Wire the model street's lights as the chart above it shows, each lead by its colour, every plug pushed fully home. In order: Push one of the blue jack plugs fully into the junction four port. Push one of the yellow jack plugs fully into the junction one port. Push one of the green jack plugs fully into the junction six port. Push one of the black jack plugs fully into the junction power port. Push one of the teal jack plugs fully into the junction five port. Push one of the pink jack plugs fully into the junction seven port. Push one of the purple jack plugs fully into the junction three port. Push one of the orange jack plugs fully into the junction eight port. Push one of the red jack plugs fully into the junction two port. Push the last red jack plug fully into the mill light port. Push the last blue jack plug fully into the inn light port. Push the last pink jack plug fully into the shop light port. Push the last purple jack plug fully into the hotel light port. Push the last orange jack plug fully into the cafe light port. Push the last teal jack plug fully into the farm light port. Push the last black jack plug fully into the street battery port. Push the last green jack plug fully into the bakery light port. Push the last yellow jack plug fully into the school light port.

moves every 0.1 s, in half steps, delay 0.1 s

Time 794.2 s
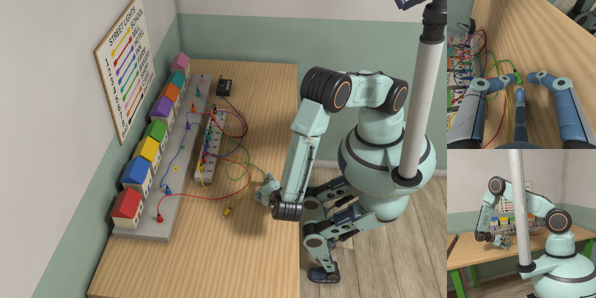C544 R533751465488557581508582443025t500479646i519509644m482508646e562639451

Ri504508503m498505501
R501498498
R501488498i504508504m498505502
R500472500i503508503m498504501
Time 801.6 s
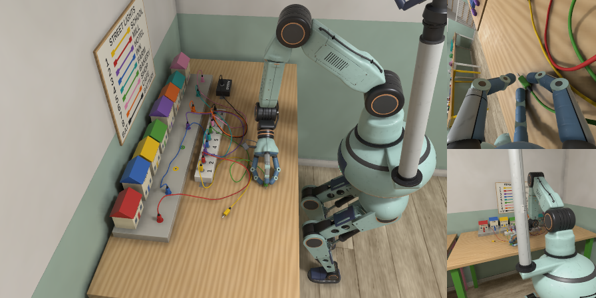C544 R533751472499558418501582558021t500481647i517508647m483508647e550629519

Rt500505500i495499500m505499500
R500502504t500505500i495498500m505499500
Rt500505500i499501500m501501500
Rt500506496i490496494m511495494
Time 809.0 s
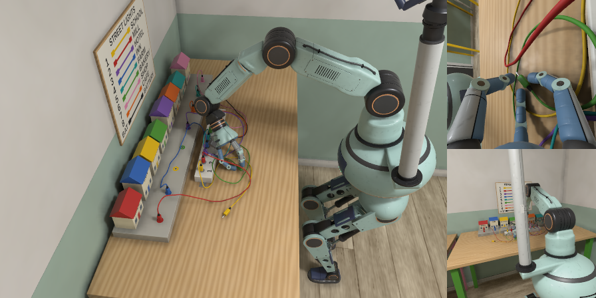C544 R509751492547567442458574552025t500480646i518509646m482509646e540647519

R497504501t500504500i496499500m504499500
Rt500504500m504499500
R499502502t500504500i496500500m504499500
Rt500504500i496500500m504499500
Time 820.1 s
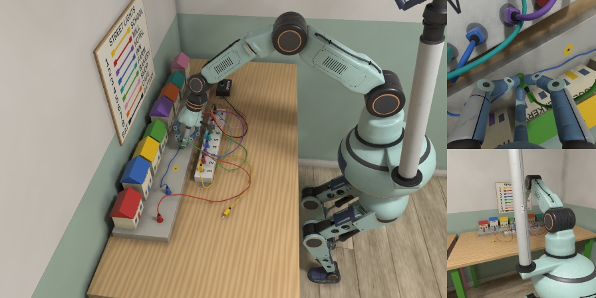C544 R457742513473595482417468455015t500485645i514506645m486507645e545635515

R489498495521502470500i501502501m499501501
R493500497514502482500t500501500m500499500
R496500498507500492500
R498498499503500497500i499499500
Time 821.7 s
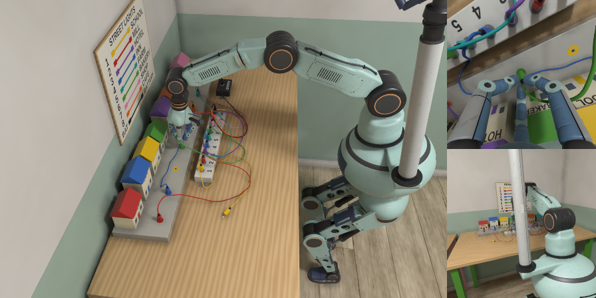C544 R455737513496600498412496453008t500488647i510506647m489506647e540646510

R500504500t500501500i498499499m502499499
R500506500t500507497i489494494m510494494
R500510500t500514492i480489486m520489486
R500514500t500518489i475487481m525487482
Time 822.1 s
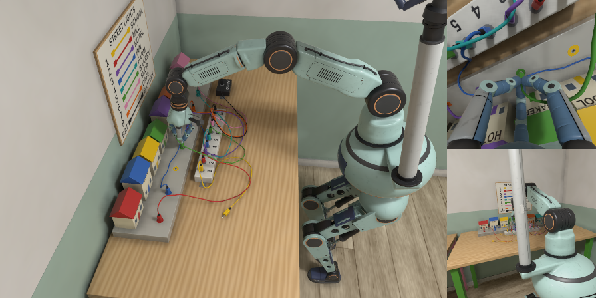C544 R455737513496600498412496453001t500491645i507503645m492504645e540646510

R500518500t500516490i477488483m523488484
R500522500501500498500i478489484m522488484
R502524501t500515491i479489485m522488485
R502524501
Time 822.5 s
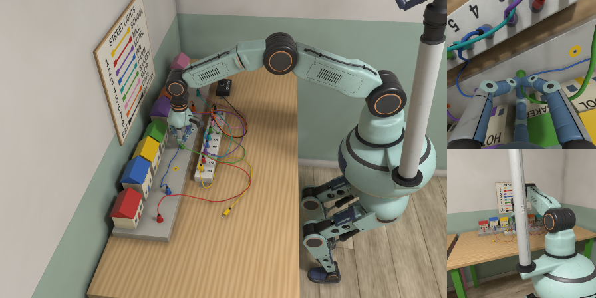C544 R455739513497600498412496453000t500492644i507502644m492504645e539647510

Ri478489484m522488484
R504520502
R503520503
R500520504
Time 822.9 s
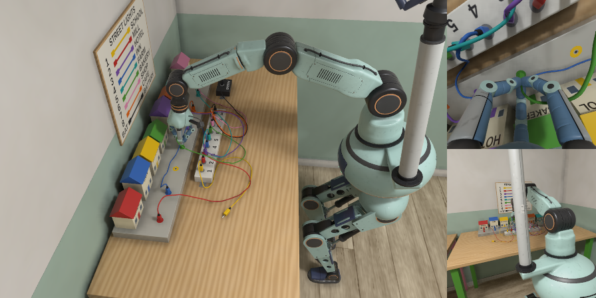C544 R455739513496600498412496453000t500492644i507502644m492504644e539647510

hold
R499520502
hold
hold
R501510503t500513492i481490486m520489486
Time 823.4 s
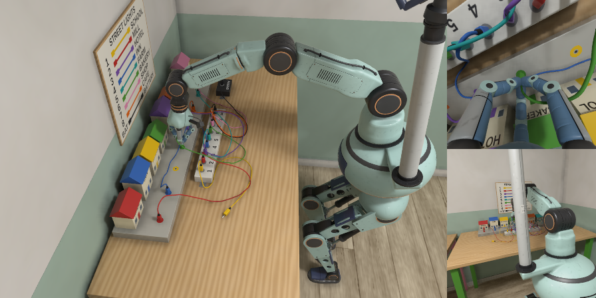C544 R455739513496600498412496453000t500492644i507502644m492504644e539647510

R501502503t500503497i493497494m508496494
R499498502t500491501i507506501m494504501
R500496500t500487502i512509502m489507502
Rt500486503i513509503m488508503
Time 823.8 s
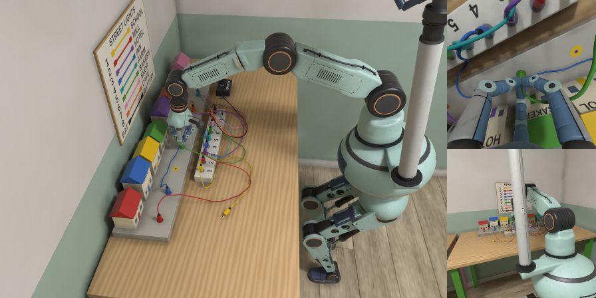C544 R455739513497600498412497453003t500490644i509503644m491504644e539647510

Rt500493502i508505502m492505502
R500500500i503502501m497502501
hold
R500496500
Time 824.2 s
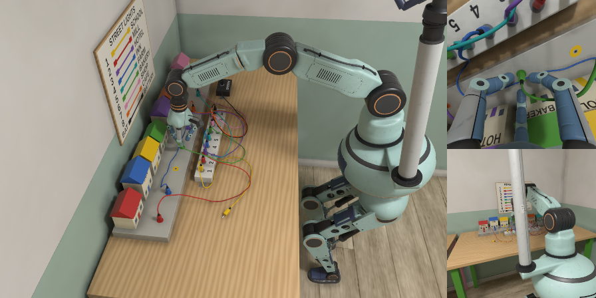C544 R455739513497600498412497453029t500477647i520511647m480511647e539647510

R502482501i499500500m501500500
R504462500500502500500
R513442490498506499500
R524430479495512496500
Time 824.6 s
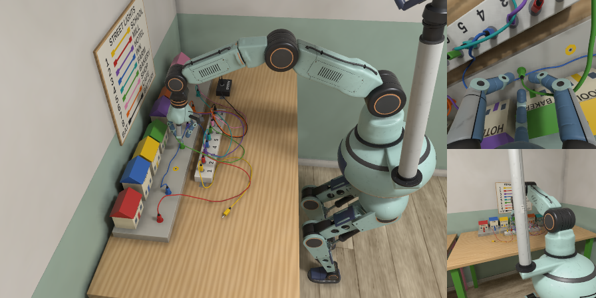C544 R456733513497600498411496454029t500477647i519511647m481511647e540644510

R534444469489524489500
R539468462483536482500
R541484458482542482500
R539494462482544482500
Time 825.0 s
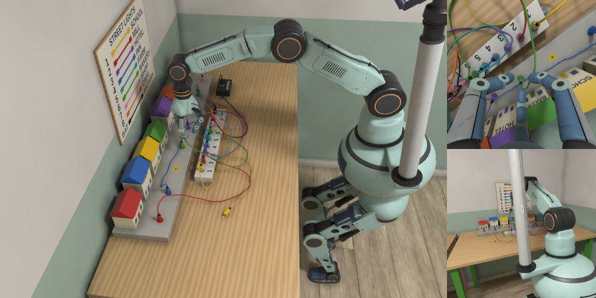C544 R464722505504599489403501474028t500477647i519511647m481511647e544636509

R539500464480544481500
R533504466482544482500
R533506466482544482500
R534504469480544481500
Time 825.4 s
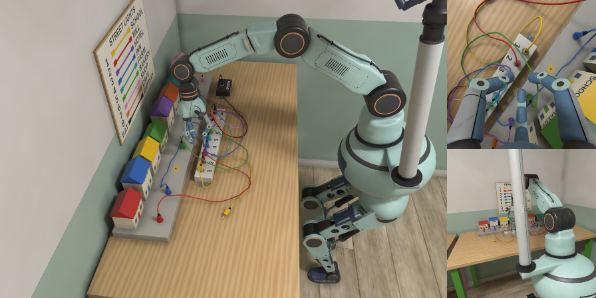C544 R472722497511596473401513507028t500477647i519511647m481511647e547632510

R532502470482542482500
R532504470482542482500
R532504470482544482500
R531504472482544482500
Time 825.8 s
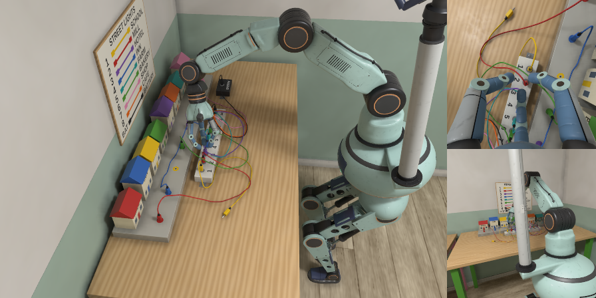C544 R480723489512589457412530536028t500477647i519511647m481511647e549628511

R531504472481544483500
R531502472481544483500
R534504471482542482500
R534504471482542482500
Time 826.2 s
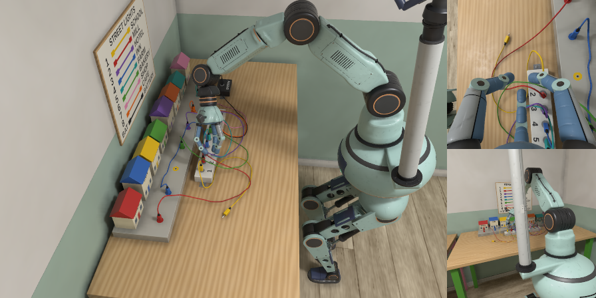C544 R486723482506581441433547558028t500477647i519511647m481511647e553623512

R532504470481544483500
R534504469481544483500
R534504469482544482500
R534504469482542482500
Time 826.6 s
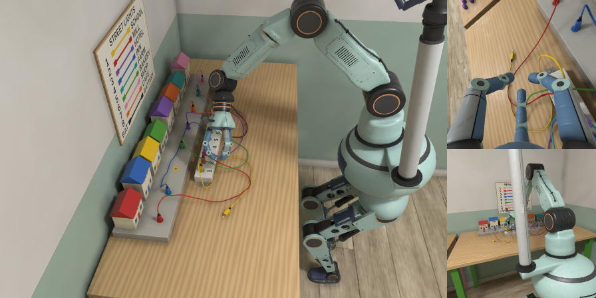C544 R494724475494572431462563568028t500477647i519511647m481511647e558618513

R536506465483542484500
R539508464483544482500
R539512464482542482500
R539522464481542483500
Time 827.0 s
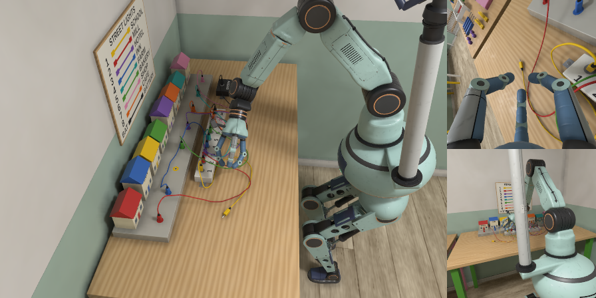C544 R501725467479564426495575566028t500477647i519511647m481511647e562613511

R536536465481544483500
R532548470483542482500
R520554482490528487500
R507550492493514495500
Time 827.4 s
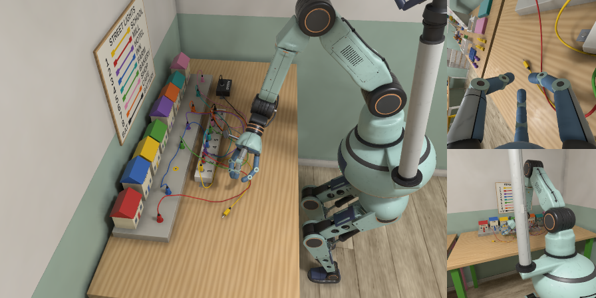C544 R508733460464558427523581553028t500477647i519511647m481511647e561614508

R501536492496506498500
R498520488
R500510489
R500504494
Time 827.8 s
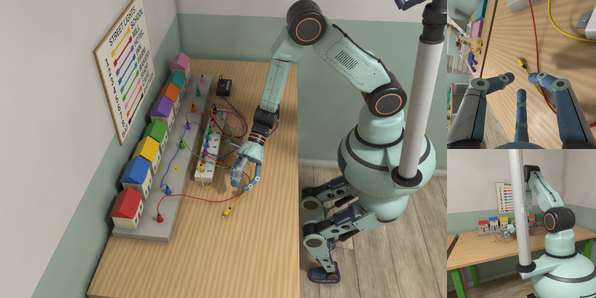C544 R508740458462557427527582551028t500477647i519511647m481511647e555620506

R499502497
hold
hold
hold
R491506481500506500500t500501500i500499500
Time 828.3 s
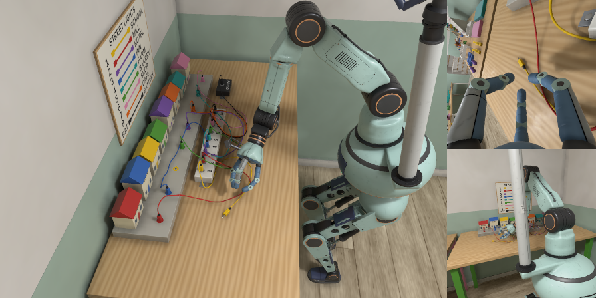C544 R508741458462557427527582551028t500477647i519511647m481511647e555621506

R479514461500510500500
R475520451500510500500
R476518453500512500500
R476518453500512500500
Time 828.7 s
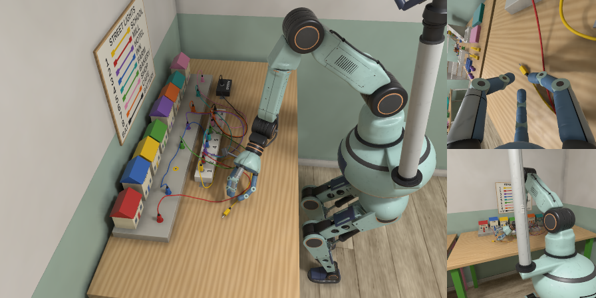C544 R504744449457557430530582549028t500478647i519510647m481511647e553623501

R477518456500510500500
R485520472500506500500
R494522489
R498520499
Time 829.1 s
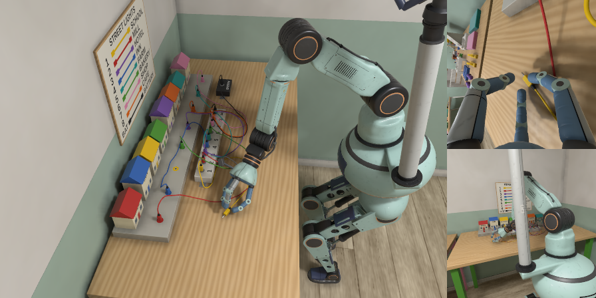C544 R500748442454558433533582547028t500478647i519510647m481511647e550628494

R498514499
R500508500
hold
hold
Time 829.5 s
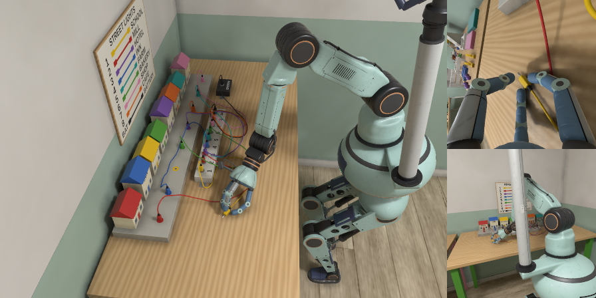C544 R499751442453557433533582547027t500478647i519510647m481510647e548631493

R500504500t500506500i495498500m505498500
hold
R501504503t500506499i495499500m505499500
R501504503t500506500i495498500m505498500
Rt500506500i495498500m505498500
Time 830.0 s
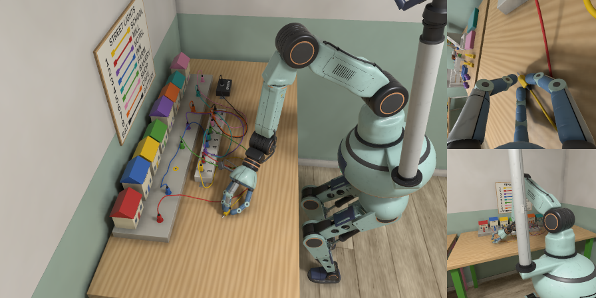C544 R500751442453557433533582547016t500484647i515507647m486507647e548631493

R500502500i495499500m505499500
R500502500t500502498i495499497m505499497
Rt500507495i488495493m511495493
R500496500t500501500i495500499m504500499
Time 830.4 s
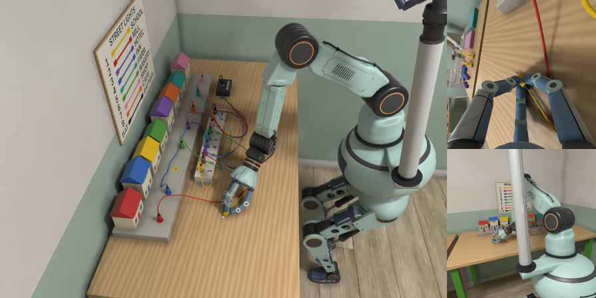C544 R500752442453557433533582547008t500490646i512505647m488505647e548631493

R500486500t500499502m504501501
R500474500t500503499i489497495m511497495
R501464498t500513491i479490485m521490485
R501460498t500498501i496500499m504500499
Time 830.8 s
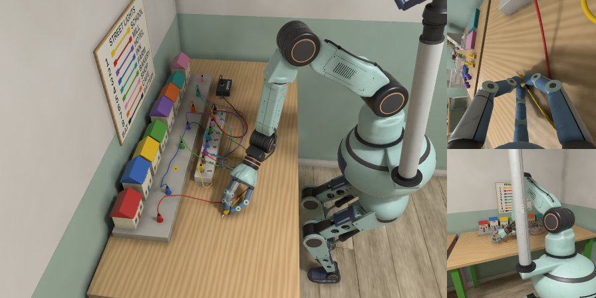C544 R500749442453557433533582547007t500492646i512505647m488505648e550629493

R500464500t500495503m504502500
R499476502t500494503i495502500m505502500
R498488499t500497502i494501499m506501499
R498496499t500500501i493500498m507500498
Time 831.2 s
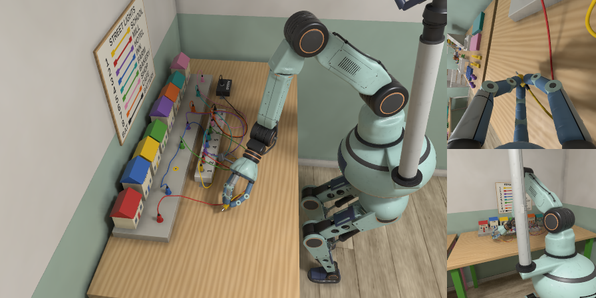C544 R500742442453557433533582547009t500490647i512506648m488506648e554623494

Rt500501500i492499498
Rt500501499i492499497m508498497
Ri491498496m509498496
R504500502i491498496
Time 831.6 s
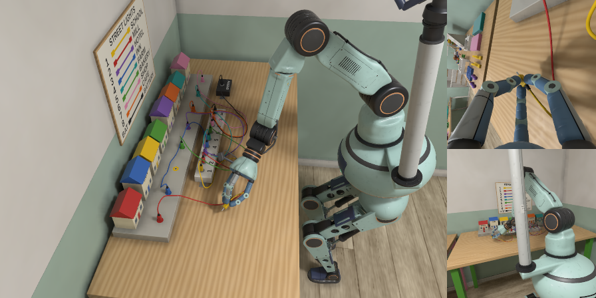C544 R500741442453557433533582547009t500490647i512506649m488506648e554622494

R519496508504498502500i490498496m510498496
R534490516508496501500i490498495
R555482529518488503500i489498495m511498495
R568474541531478504500m512497495
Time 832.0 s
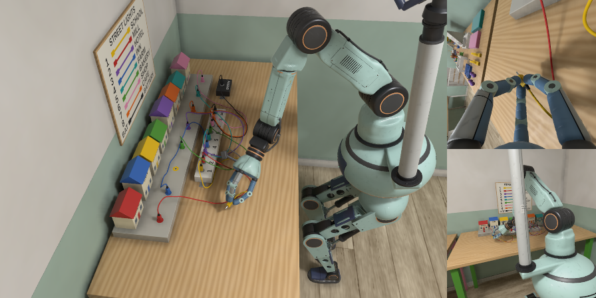C544 R504740444454559434532581550008t500490647i512506648m488506648e557620495

R556464553537472504500i488498494m512497494
R531460560539472505500m513497494
R504464558537474504500i487498494
R485468548533476503500m514498494
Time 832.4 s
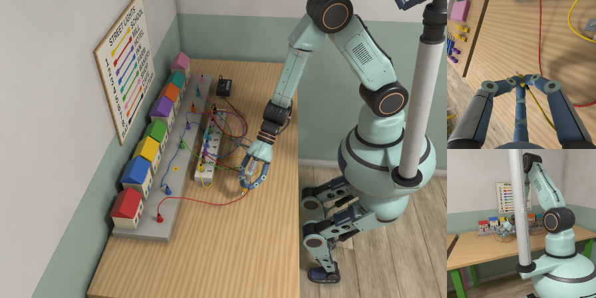C544 R515733455462573443517566573007t500490647i511505648m488505648e570607500

R475472540529480503500m515498493
R471478534526482504500i486498493
R472480527524484504500m516498493
R471482523523484503500i485498493m516498492
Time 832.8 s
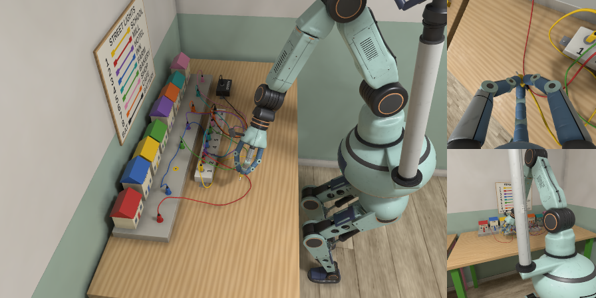C544 R511727465469583455502549587007t500490647i511505648m488505648e577602502

R472484521523484503500
R470484520523484503500i484498493m517498492
R469484518524484505500i484498492m517498492
R467486517524484504500i483498492m518498492
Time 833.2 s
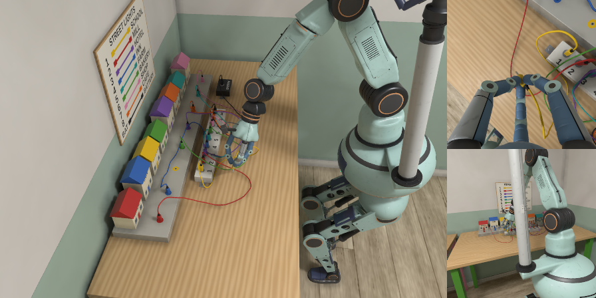C544 R505724470472589466490533594007t500490647i511505647m489505647e578601502

R461484516526482504500m518498491
R455484514528480505500i482498491m519498491
R448482511533476505500
R441482512539474505500i481498491
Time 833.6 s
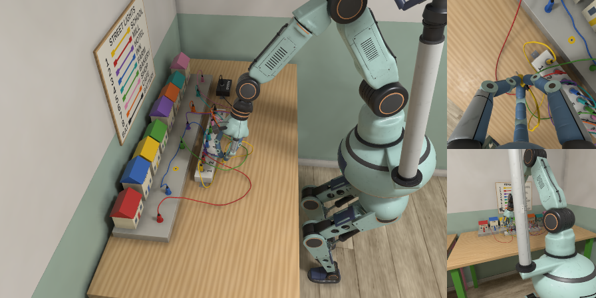C544 R496720474472594480476514596007t500490647i511505647m489505647e576603501

R435484510541472506500m520498490
R430482508540470508500
R425482508542470509500i480498490m521498489
R423486507543472507500
